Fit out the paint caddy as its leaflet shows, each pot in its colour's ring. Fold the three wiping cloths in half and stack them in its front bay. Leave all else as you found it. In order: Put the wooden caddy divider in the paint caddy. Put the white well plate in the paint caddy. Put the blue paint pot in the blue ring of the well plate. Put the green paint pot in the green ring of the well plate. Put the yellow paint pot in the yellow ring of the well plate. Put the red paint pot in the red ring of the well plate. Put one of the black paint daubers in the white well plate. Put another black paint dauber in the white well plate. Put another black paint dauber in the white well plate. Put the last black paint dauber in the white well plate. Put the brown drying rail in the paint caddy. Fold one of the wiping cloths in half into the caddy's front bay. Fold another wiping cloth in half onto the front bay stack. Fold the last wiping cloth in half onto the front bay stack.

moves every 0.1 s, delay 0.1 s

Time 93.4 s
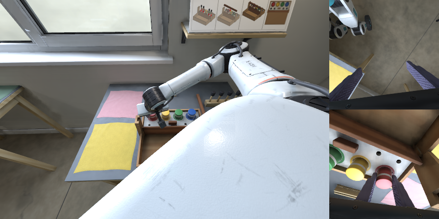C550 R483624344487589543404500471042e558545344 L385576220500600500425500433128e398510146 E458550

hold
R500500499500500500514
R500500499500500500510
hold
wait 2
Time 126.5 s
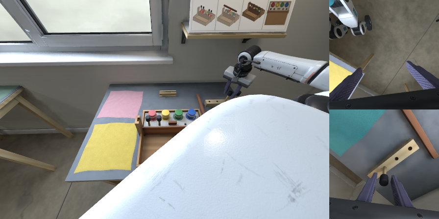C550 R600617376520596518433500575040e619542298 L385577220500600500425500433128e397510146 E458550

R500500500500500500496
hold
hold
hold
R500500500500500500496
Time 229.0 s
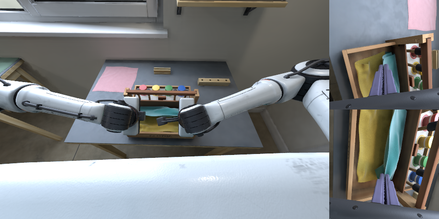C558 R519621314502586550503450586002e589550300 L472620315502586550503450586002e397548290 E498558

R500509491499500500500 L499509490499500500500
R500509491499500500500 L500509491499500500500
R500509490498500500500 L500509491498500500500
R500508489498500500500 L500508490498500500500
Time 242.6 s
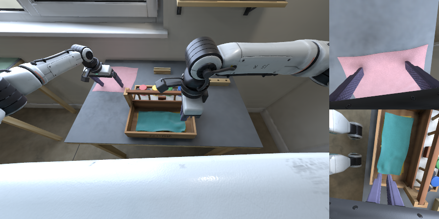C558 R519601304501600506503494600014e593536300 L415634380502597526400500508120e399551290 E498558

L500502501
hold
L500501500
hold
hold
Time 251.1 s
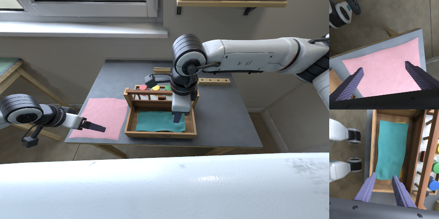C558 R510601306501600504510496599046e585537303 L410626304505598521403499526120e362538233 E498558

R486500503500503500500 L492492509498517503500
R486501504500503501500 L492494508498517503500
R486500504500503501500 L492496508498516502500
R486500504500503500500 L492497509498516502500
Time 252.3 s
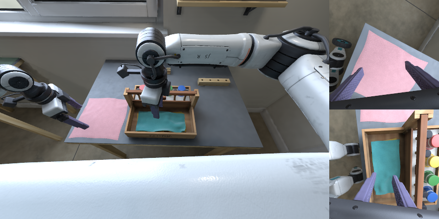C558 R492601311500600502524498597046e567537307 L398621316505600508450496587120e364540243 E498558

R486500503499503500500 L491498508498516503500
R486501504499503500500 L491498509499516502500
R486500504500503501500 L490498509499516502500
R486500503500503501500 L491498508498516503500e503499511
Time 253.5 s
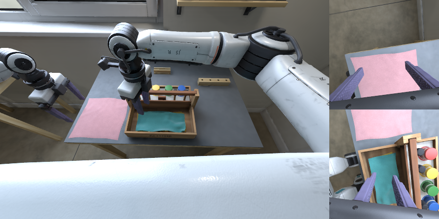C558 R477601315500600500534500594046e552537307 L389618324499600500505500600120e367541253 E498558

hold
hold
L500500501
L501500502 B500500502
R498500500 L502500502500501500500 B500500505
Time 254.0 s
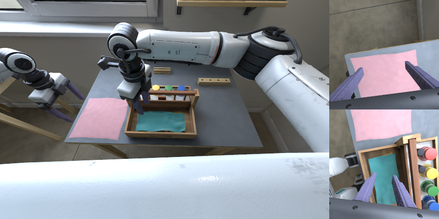C558 R477601315500600500535500594046e552537307 L390619324499600500504500600120e367541253 E498558

R497500499500499500500 L503500502 B500500508
R496500499 L504500504500501500500 B500500510
R496500499500499500500 L505500506500501500500 B500500512
R497500500500499500500 L507500507500502500500 B500500514
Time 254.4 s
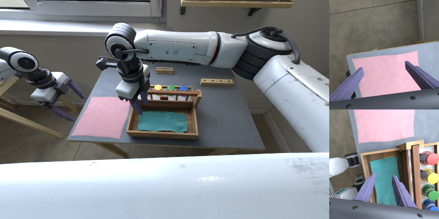C558 R476601314500600500533501594046e551537307 L391619326499600500506500600120e368542255 E498558

R497500499500499500500 L509500508500503500500 B500500516
R497500499500499500500 L511500510500503500500 B500500517
R497500499 L512500511500503500500 B500500519
R497500499500499500500 L513500512500503500500 B500500521
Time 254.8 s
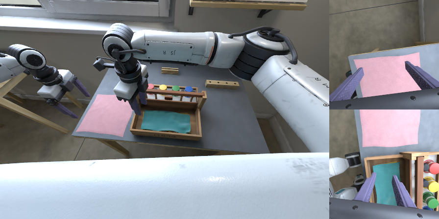C558 R474601314500600499532501595046e549537307 L396619330499600500511500599120e370543260 E498558

L514500513500503500500 B500500522
R498500500 L515500514500504500500 B500500522
L517499515500504500500 B500500522
L518499515500504500500 B500500522
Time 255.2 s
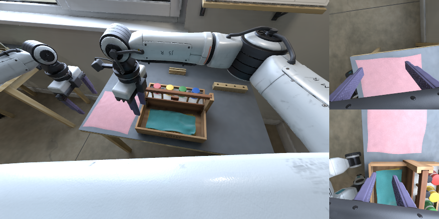C558 R474601314500600499531501595046e548537307 L403619336499600500516500599120e374544267 E498558

L519500514501505500500 B500500523
L519501514501505500500 B500500522
L518500514500504500500 B500500521
L519500513500504500500e512498515 B500500521
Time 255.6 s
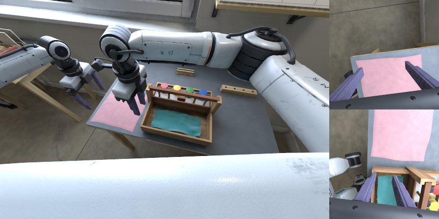C558 R474601314500600500531501595046e548537307 L411619343499600500523500597120e380545275 E498558

R501500500 L519500512500504500500 B500500520
R501500500 L517500511500504500500 B500500518
R502500501 L517500511500504500500 B500500516
R503500501500501500500 L516500510501503500500 B500500514
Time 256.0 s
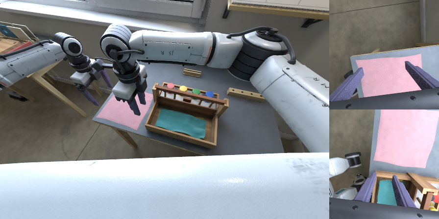C558 R474601314500600500531501595046e549537307 L419619348499600500529500596120e386545281 E498558

R503500501 L515500509501503500500 B500500512
R503500501500501500500 L513500508500503500500 B500500510
R503500501 L511500507500502500500 B500500507
R504500501500501500500 L509500505500502500500 B500500505
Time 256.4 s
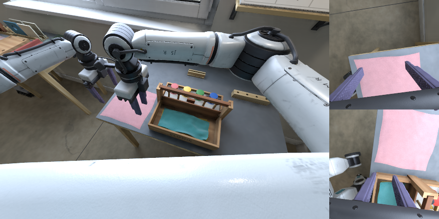C558 R475601314500600500533501594046e550537307 L425619351499600501533500594120e390546285 E498558

R504500500 L508500504
R504500500500501500500 L506500503500501500500
R503500501 L504500502
R502500501500501500500 L503499502500501500500
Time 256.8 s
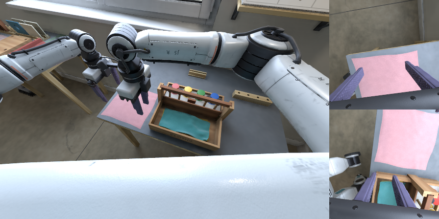C558 R477601315500600500534500594046e552537307 L428619353499600500535500594120e392546287 E498558

hold
L500500500
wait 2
R500501501 L500500500500500500496
R499504504 L500502500
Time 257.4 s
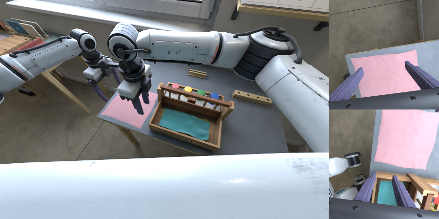C558 R477602315500600500535500594046e552537307 L428619353499600500535500593120e393546287 E498558

R498507507 L500505500
R496511511 L500507500
R495515514 L500508500500500500496
R495517516500501500500 L500508500
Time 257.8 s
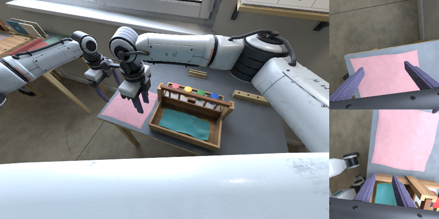C558 R476606320500600499535501594046e550539307 L428621353499600500535500593112e393547287 E498558

R494518518 L500507500500500500496
R495519518 L500507500
R495519517 L500507500500500499496
R495520517 L501507500
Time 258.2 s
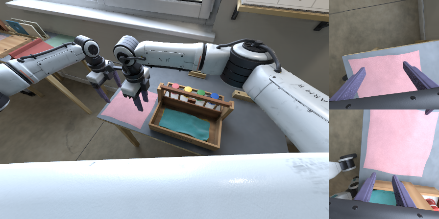C558 R474615327500600499535501593046e545543306 L428624353499600500535500594104e393549287 E498558

R496522515501501500500 L500507500500500500496
R498521512 L500508500
R499520509 L500508500500500500496
R500519507 L500507500
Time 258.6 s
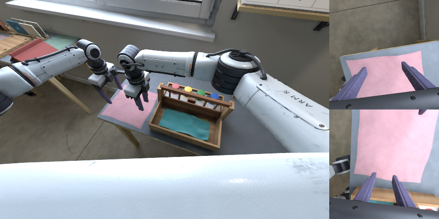C558 R472624333500600499536500593046e541548304 L428628353499600500535500594096e394550287 E498558

R501516505 L500507500500501500496
R501513504 L501507500
R501512503 L501507500500500499496
R501510502 L500507500
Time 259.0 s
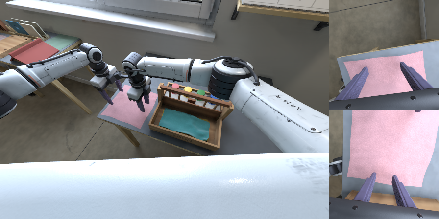C558 R473631335500600500536500593046e540551303 L428631353500600500536500593088e394552287 E498558

R500508501 L499507500500500500496
R500506502 L500506500
R501506502 L500506500500500500496
R501505501 L500505500
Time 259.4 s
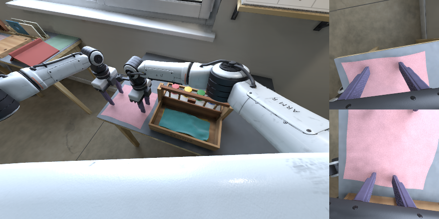C558 R473634335500600500536500593046e539552302 L428634353500600500536500593080e395553287 E498558

R500504501 L500504500500500500496
hold
L500500500500500500496
hold
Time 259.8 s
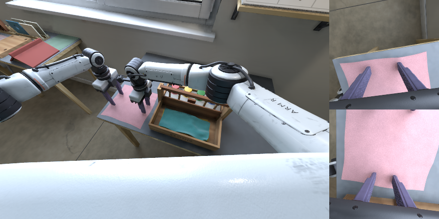C558 R473635336500600500536500593046e539553302 L428635353500600500536500593072e395553287 E498558

L500500500500500500496
L500500500
R500501500 L500501500500500500496
R500502500 L500502500
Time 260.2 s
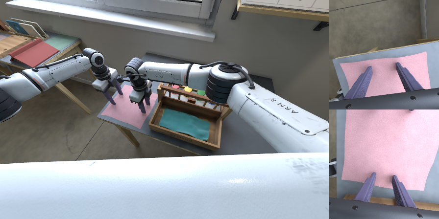C558 R473635336500600500536500593046e539553302 L428635353500600500536500593064e395553287 E498558

R500503500 L500504500500500500496
R500503500 L500504500
L500504500500500500496
R500501500 L500505500
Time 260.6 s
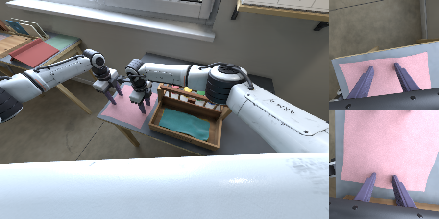C558 R473636336500600500536500593046e538553302 L428636353500600500536500593057e395554287 E498558

R500502500 L500505500500500500496
R500503500
L500505499500500500496
R500503500
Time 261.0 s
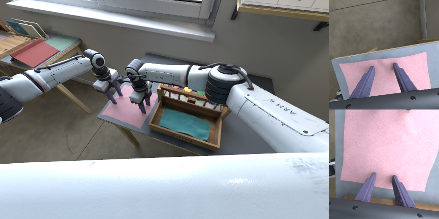C558 R473636336500600500536500593046e538554302 L428636353500600500536500593050e395554287 E498558

L500505500500500499496
R500504500
hold
L500505500500500500500
hold
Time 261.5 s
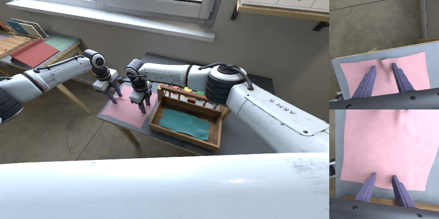C558 R473636336500600500536500593046e538554302 L428636353500600500536500593047e395554287 E498558

hold
R500504500500500500497 L500505500500500500497
L500504500500500500496
R500503500 L500505500500500499508
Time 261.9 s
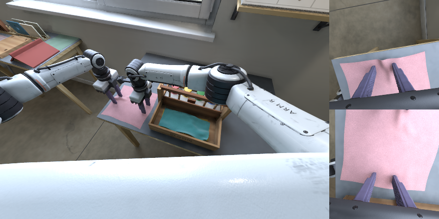C558 R473636336500600500536500593046e538554302 L428636353499600500536500593046e395554287 E498558

R500503500500500500496
L500504500500500500497
R501504501500500500497
hold
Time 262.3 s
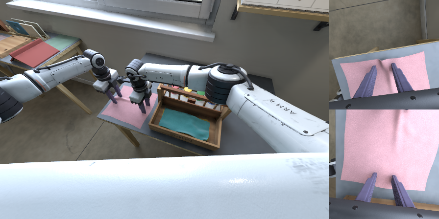C558 R473636336500600500536500593040e538554302 L428636353500600500536500593044e395554287 E498558

R501503501500500500497 L500505500
hold
R500503501500500500497 L500505500500500499497
hold
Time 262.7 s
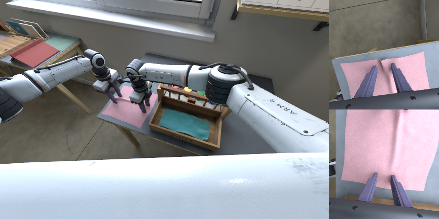C558 R473636336500600500536500593035e538554302 L428636353500600500536500593039e395554287 E498558

R501503500500500500497 L500505500500500500497
hold
R501504501500500499497 L500504501500500500497
hold
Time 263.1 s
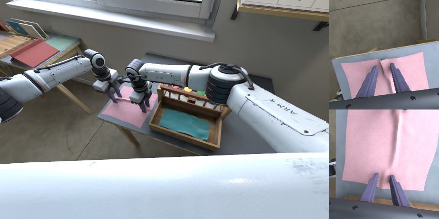C558 R473636336500600500536500593030e538554302 L428636353500600500536500593034e395554287 E498558

R501504501500500500497 L500505500500500499497
hold
R501503501500500500497 L500505500499500500497
hold
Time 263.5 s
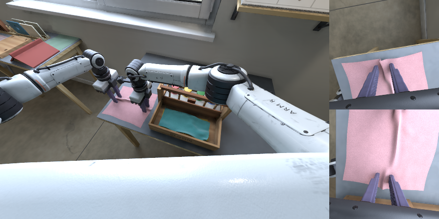C558 R473636336500600500536500593025e538554302 L428636353500600500536500593029e396554287 E498558

R501504501500500500497 L500505500500500500497
hold
R501504501500500500497 L500505499500500500497
hold
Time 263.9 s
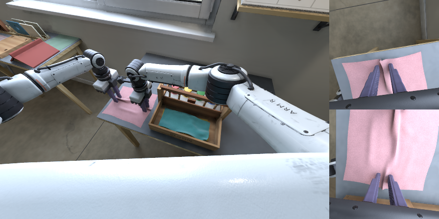C558 R473636336500600500536500593020e539554302 L428636353500600501536500593024e395554287 E498558

R501504501500500499497 L500505500499500499497
hold
R501503501500500500497 L500505500500500500497
hold
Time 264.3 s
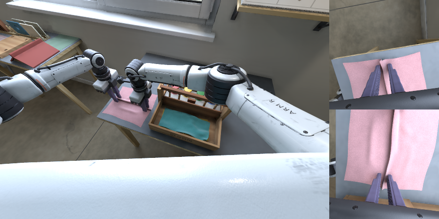C558 R473636336500600500536500593015e538554302 L428636353500600500536500593019e395554287 E498558

R501504501500500500497 L500505499500500500497
hold
R501503501500501500497 L500505500499500500497
hold
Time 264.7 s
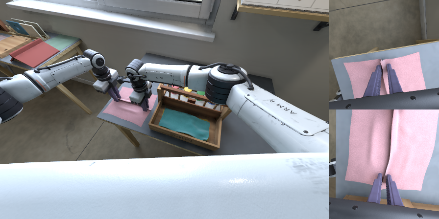C558 R473636336500600500536500593010e539554302 L428636353500600500536500593014e396554288 E498558

R501504501500500500497 L500505500500500499497
hold
R500504500500500499497 L499505499500500500497
hold
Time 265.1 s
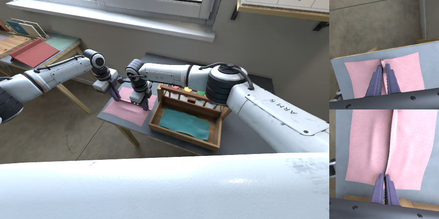C558 R473636336500600500536500593002e538554302 L428636353500600501536499593008e395554287 E498558

L500505499499500500497
hold
L500505500
R500504500499500500508
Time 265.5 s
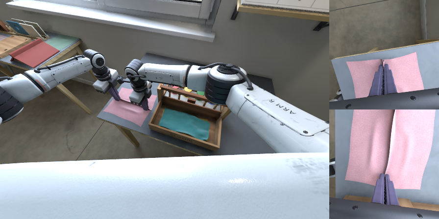C558 R473636336500600500536499593002e538553302 L428636353500600500536500593003e395554287 E498558

hold
L500504500
hold
hold
